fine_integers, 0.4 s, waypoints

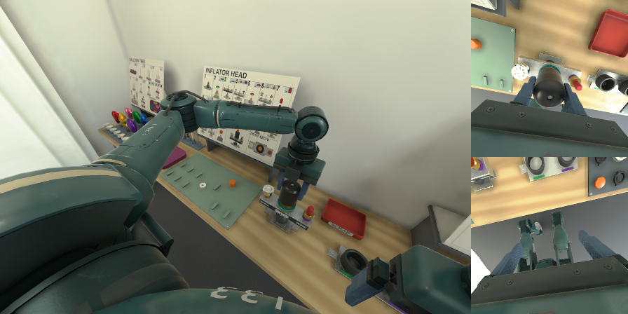R 243 -99 215, 0 0 -100, 0 -100 0, 110. L 439 115 144, 0 -1 -100, -1 -100 1, 52. Base. Camera 98 53 495, 63 49 -60, 61 -79 0
24340,-9866,21537,-31415,10,0,11000,43935,11451,14352,31335,-82,5,5224,0,0,0

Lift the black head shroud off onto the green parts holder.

24341,-9867,21537,-31415,11,0,11000,43888,12169,22042,31328,-86,-2,3989,-14,-7,-1
